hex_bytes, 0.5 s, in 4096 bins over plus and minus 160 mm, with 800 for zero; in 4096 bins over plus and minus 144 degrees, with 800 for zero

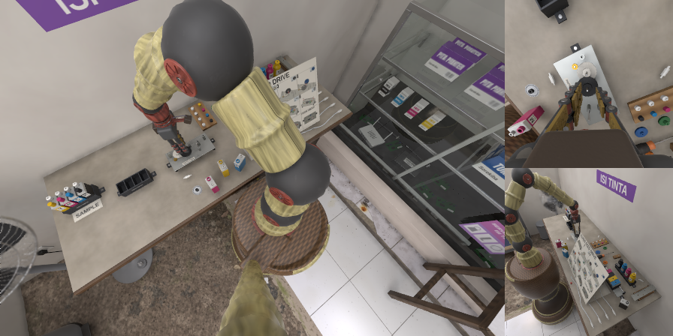R -313 703 406, 0 100 0, -21 0 98, 30. Base. Camera 1650, -1 92 39, 100 1 0

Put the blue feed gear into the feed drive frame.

609D236D376E849804C5E800800800
